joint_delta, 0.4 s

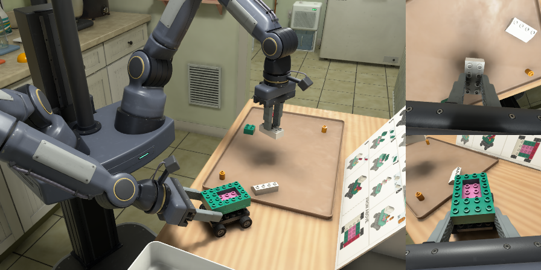R joints 27 52 33 109 64 15 -140, 512 -12 57, 34 80 -49, 92 -39 0, 63. L joints 3 23 -3 96 -22 61 -4, 466 293 128, 0 0 -100, -15 -99 0, 24. Torso joints 522. Base. Camera 936 -464 609, -60 62 -51, 72 69 -1

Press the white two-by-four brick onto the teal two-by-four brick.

R498500497500499497501490 L417542530493489506562476 B500500500
